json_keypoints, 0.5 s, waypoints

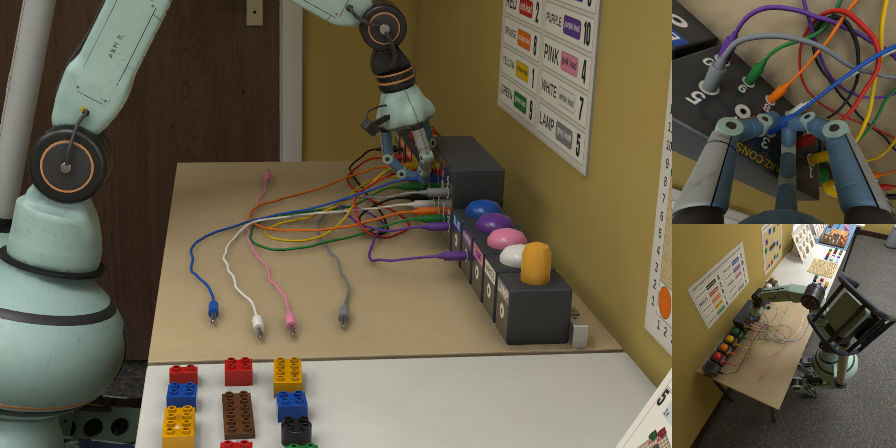R 511 -175 834, 26 -10 -96, 11 99 -7, 7, tips 0 -13 146, 8 9 143, -3 9 142. Base. Camera -372 -1710 1292, 41 86 -29, 90 -43 1
{"arm": {"points": [479.9, -162.6, 949.3, 509.3, -187.8, 834.9, 512.3, -161.4, 833.0], "thumb": [0.0, -13.5, 145.6], "index": [7.7, 8.5, 143.4], "middle": [-2.7, 8.5, 142.0]}, "base": [0.0, 0.0, 0.000]}

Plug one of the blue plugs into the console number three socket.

{"arm": {"points": [468.0, -156.0, 948.0, 504.8, -197.6, 838.3, 511.3, -144.5, 833.5], "thumb": [0.0, -25.1, 146.6], "index": [23.8, 13.0, 146.7], "middle": [-20.8, 11.3, 146.0]}, "base": [-0.2, 0.1, 0.000]}
